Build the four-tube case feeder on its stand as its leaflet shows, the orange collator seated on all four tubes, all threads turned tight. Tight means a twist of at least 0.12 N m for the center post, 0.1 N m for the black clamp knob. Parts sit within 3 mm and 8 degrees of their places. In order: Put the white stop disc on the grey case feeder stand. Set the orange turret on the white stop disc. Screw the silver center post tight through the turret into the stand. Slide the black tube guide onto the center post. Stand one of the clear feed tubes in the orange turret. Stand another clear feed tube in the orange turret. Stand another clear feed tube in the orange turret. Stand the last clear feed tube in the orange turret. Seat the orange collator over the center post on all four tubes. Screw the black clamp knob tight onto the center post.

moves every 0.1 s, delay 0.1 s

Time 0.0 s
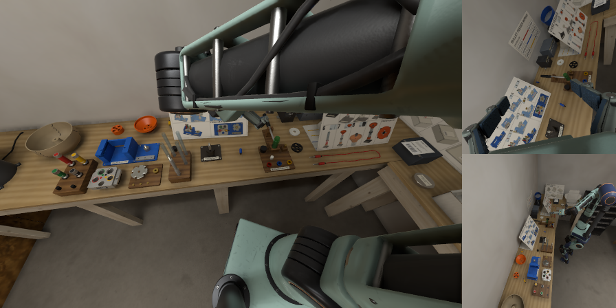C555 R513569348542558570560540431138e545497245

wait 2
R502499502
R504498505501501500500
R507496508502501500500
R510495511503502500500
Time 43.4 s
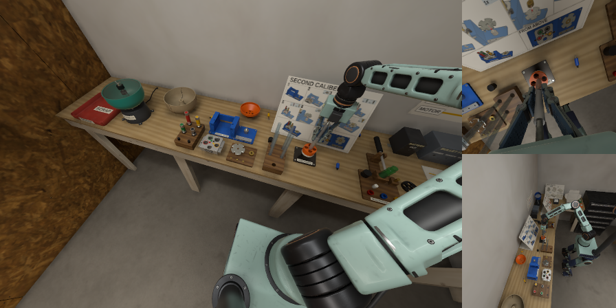C555 R597629363501600499576499435017e602531281

R500500500500554499500
R500500500500554499500e486488504
R500500500500555499500
R500501500500555499500
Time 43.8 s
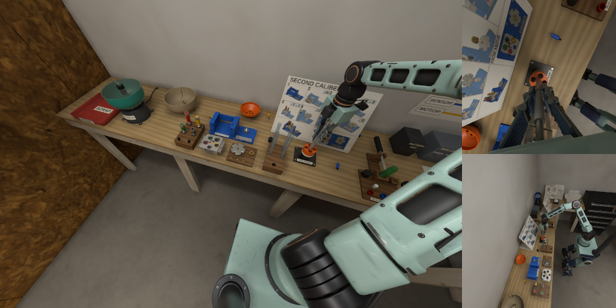C555 R597629363500600499503499400017e596525283

R500501500500553499500
R500501500500555499500
R500501500500555500500
R500501500500555500500e486493505
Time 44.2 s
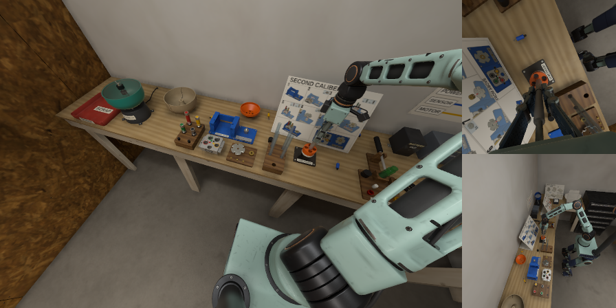C555 R597629364500600500429500429017e588521286

R500501500499555499500
R500501499499554499500
R500501499500555499500
R500501499500555499500e487495505
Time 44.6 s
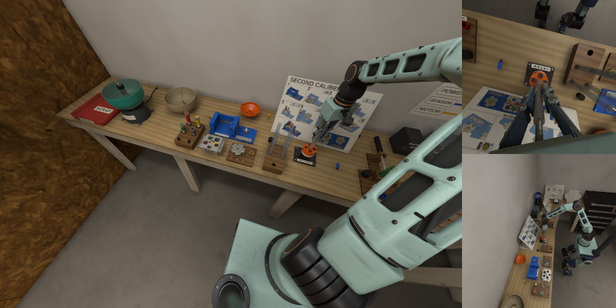C555 R597629364500600500400500505017e581517288

R499501500499554499500
R499501500499555499500
R499501499500555499500
R499501499500555499500
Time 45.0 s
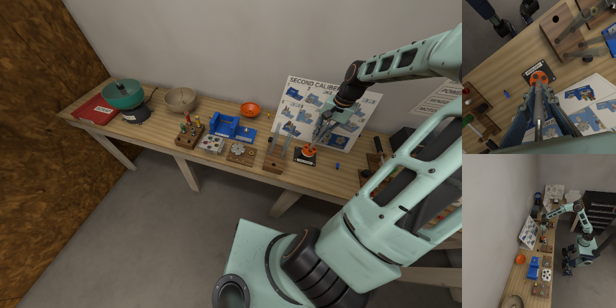C555 R597629364500600500436500577017e575516290

R499501500500554499500
R499501500500554500500
R499501500500555500500e490499506
R499501500500555499500
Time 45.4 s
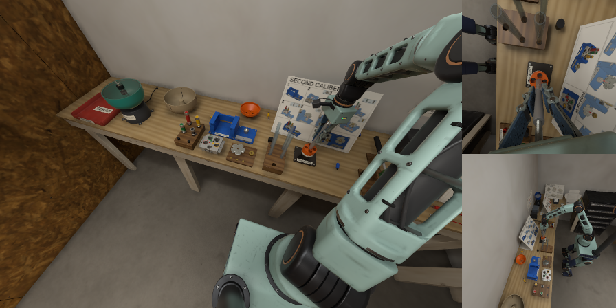C555 R597629364501600500513500599017e570515293

R499501500500555499500
R500501500500555499500
R500501500500554499500
R500501500500554499500e490501506
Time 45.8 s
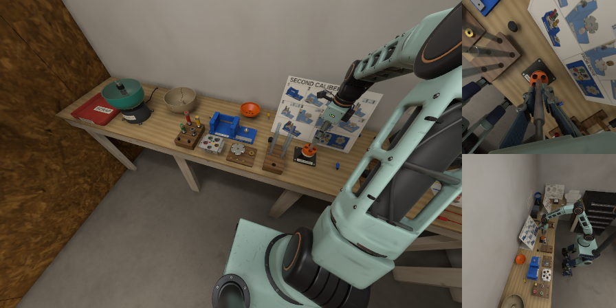C555 R597629364501600500582500557017e564514296

R500501500500551499514
R500501500500531499500
R500501501500512499500
R500500500
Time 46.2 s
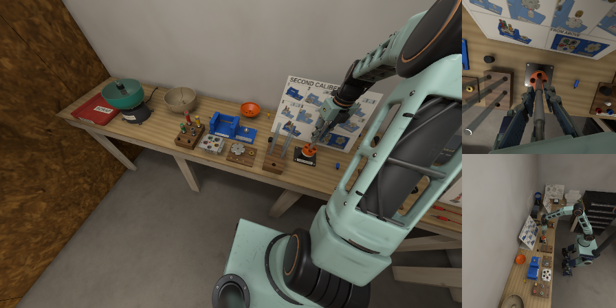C555 R597629364501600499600499501031e562514297

hold
hold
hold
R500500500500477500500
R500500500500454501500
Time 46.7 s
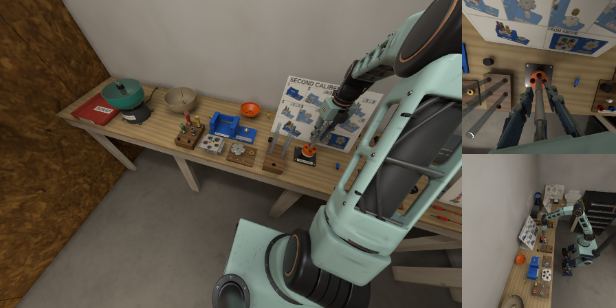C555 R597629364501600499600499506031e562514297

R500500500499446501500
R501500500499445500500
R500500500500445501500e515501493
R500500500500445501500
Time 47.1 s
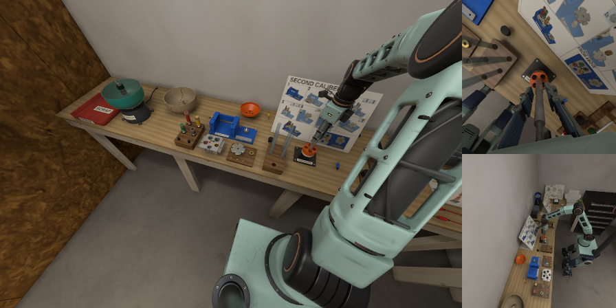C555 R597629364501600499565500576031e567514294

R500500500500445501500
R499500500500446501500
R500500500500446501500
R501501500500446500500e515503494
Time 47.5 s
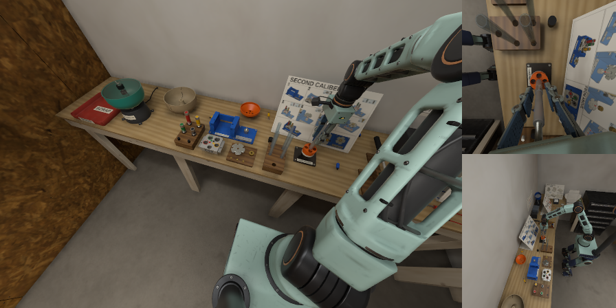C555 R597629363501600500488500599031e573515292

R500500500500444500500
R500500500500446501500
R500500500499446501500
R500500500499445500500
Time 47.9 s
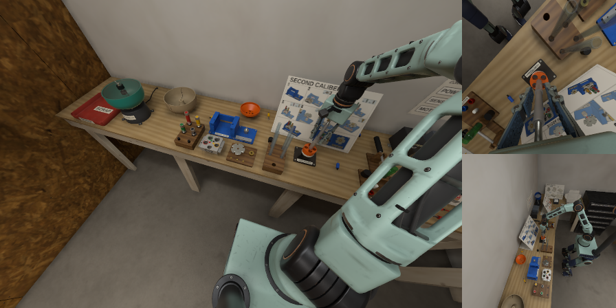C555 R597629364500600500418500558031e579517290

R500500500500446500500e516506493
R500500500500446501500
R500500500500446501500
R500500500500445501500
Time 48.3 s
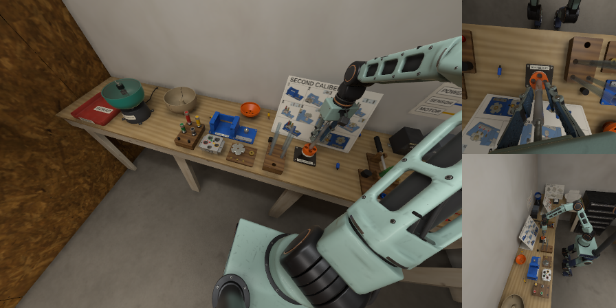C555 R597629363500600499402500478031e586519287

R500500500500446500500
R500500500500445500500e517509494
R499500500500444500500
R500500500500446500500
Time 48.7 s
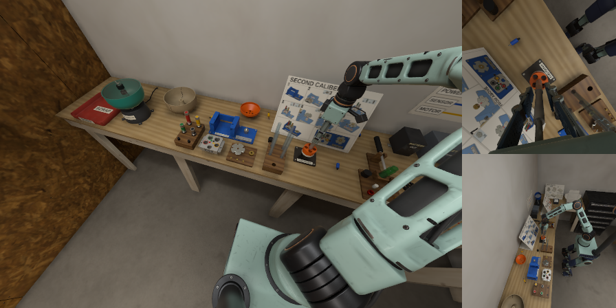C555 R597629363501600499450500413031e593523284

R500500500499446500500
R500501500499445501500
R500500500500446501500e519514494
R500500499500445501500
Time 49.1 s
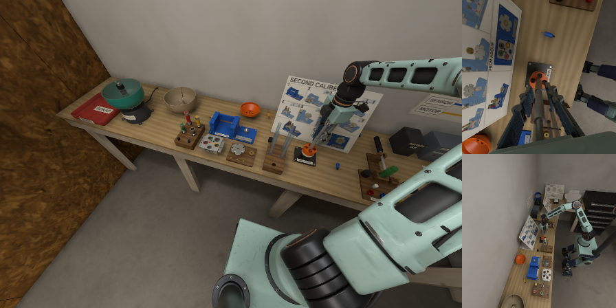C555 R597629363501600499529499404031e600528282

R500500500500445500500
R500501500500450500469
R500500500500468500500
R500500500500488500500
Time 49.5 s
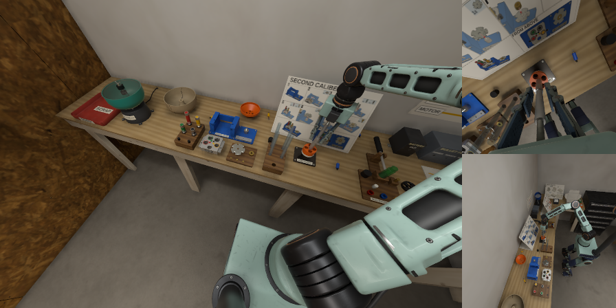C555 R597629363501600499587498451027e605533281

hold
hold
hold
hold
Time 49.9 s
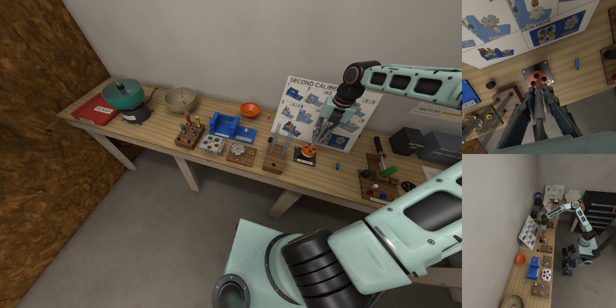C555 R597629363501600499589498455017e605533281

hold
R500500500500523500500e496497500
R500501500500546500500
R500501500500554500500
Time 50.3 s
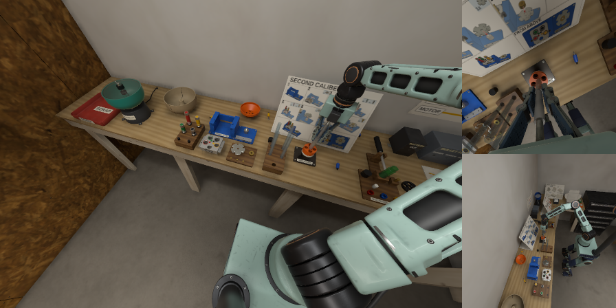C555 R597629363501600499569499428017e603531281

R500501500500555500500
R500501500500554499500
R500501500500555499500e485488505
R500501500500555499500
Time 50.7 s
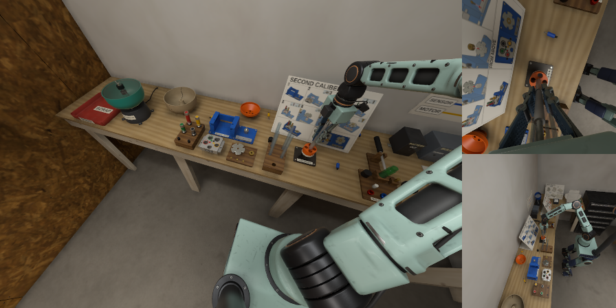C555 R597629363500600499493499400017e596525283

R500501500500554500500
R500501500500555499500
R500501500499555499500
R500501499499556499500e486493506
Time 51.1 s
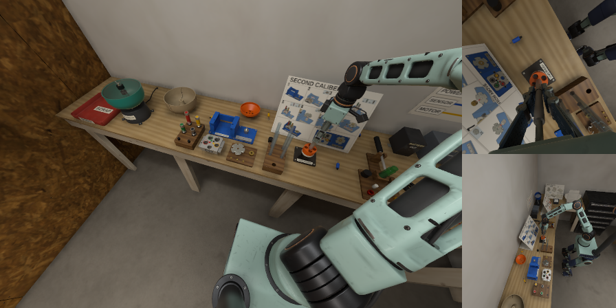C555 R597629364500600500422500437017e588521286

R500501499500555499500
R500501499500554500500
R500501499500554499500
R499501499500555499500
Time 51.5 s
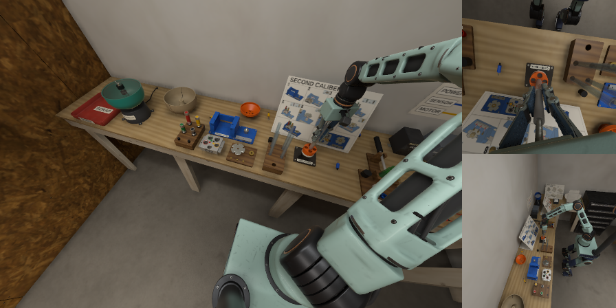C555 R597629364500600500401500516017e582518288

R499501499500554499500
R499501499499556499500e487497506
R499501499499555500500
R499501499500555500500
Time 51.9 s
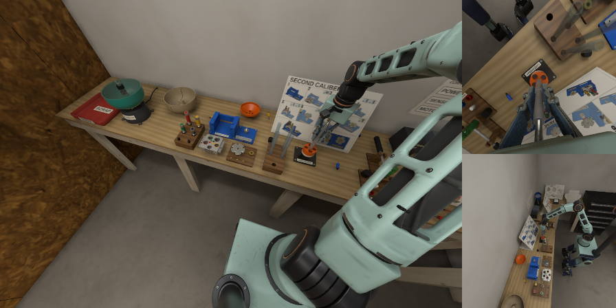C555 R597629364500600500444500583017e576516290

R499501500500555499500
R499501500500554499500
R499501500500555500500
R499501500500554500500
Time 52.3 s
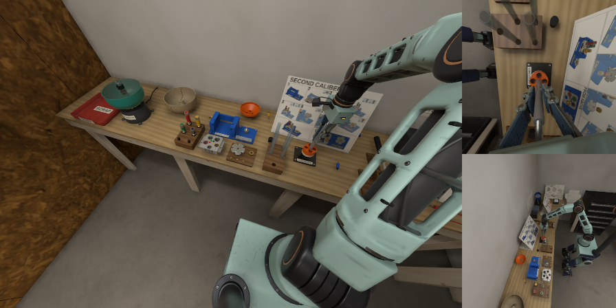C555 R597629364501600500524500597017e570515293

R499502500500554499500e490499506
R499502500500554499500
R500502500500554500500
R500502500500556499500
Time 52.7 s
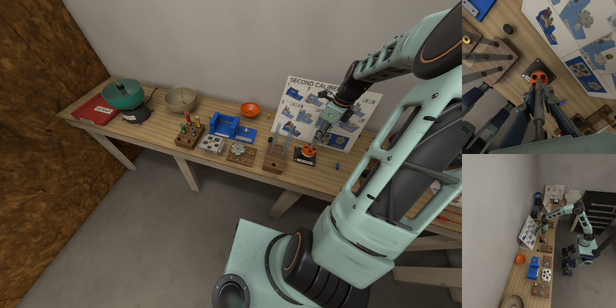C555 R597629364501600500588500548017e565514296

R500502500500550499514
R500501500500532499500
R500501500500511499500
R500500500
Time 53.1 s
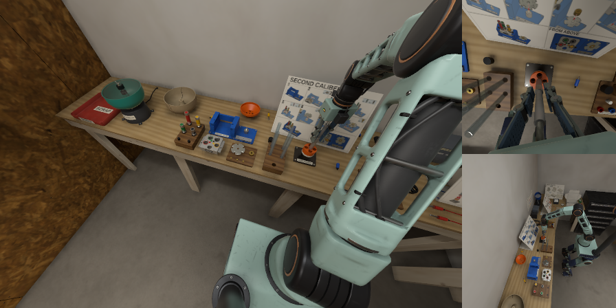C555 R597629364501600499600499501031e561515298

hold
hold
R500500500500477500500
R500500500500454501500
R501500500499445501500e515501493
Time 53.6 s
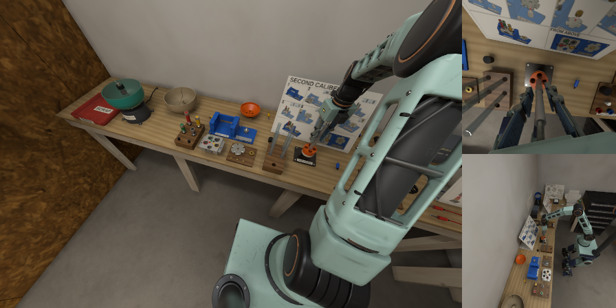C555 R597629364501600500597499524031e563514297

R500500500500444500500
R500500500500446501500
R500500500500445501500
R500500501500445501500
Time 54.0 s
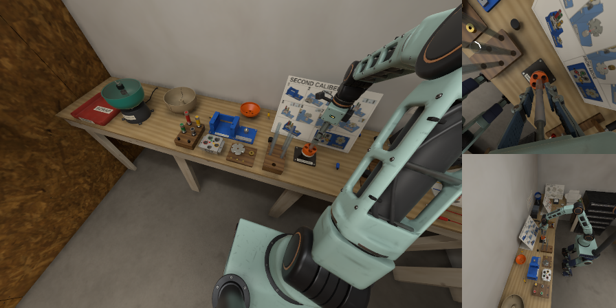C555 R597629364501600500548500588031e569515294

R500500500500445500500
R500500500500445500500e516502493
R500500500499446501500
R500500500499446501500
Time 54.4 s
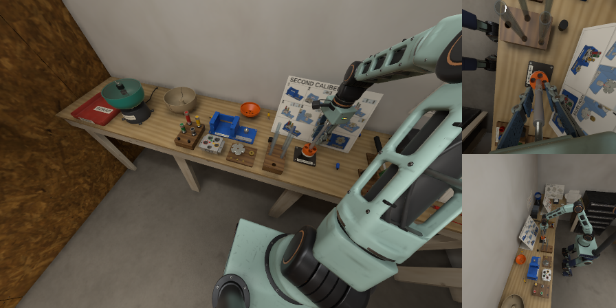C555 R597629364501600500466500594031e575516291

R499500500500446501500
R500500499500445501500
R501500500500446500500
R500500500500445500500e516506493
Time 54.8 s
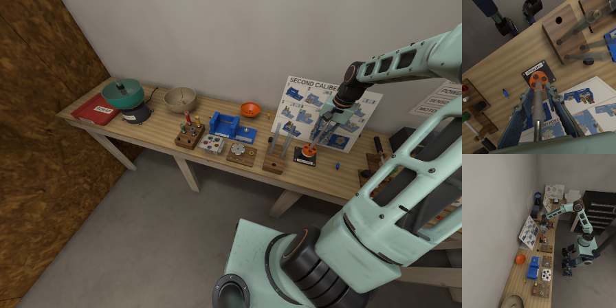C555 R597629363500600500408500539031e580517289

R499500500500446501500
R500500500500446501500
R500500500500446500500
R500500500500446500500
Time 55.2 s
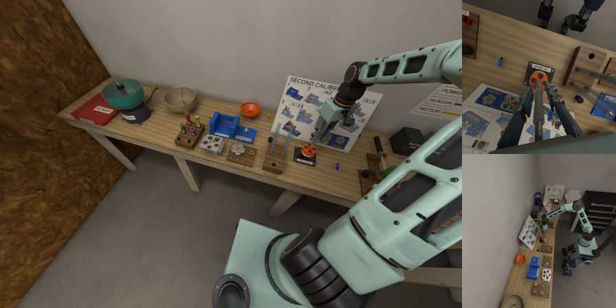C555 R597629363500600500409500459031e587520286

R500500500500446500500e518510495
R500501500500446500500
R500501500500446501500
R500500500499445500500
